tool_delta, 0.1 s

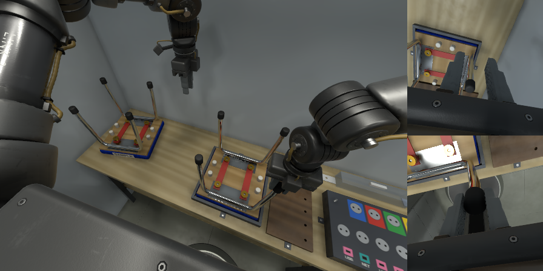R 216 453 189, 0 100 0, 93 0 -38, 26. L -58 344 524, 1 100 0, 34 0 94, 29. Base. Camera 754, 0 76 65, 100 0 0

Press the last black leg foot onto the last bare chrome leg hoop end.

R499499497500499500514 L500499500 B500500500
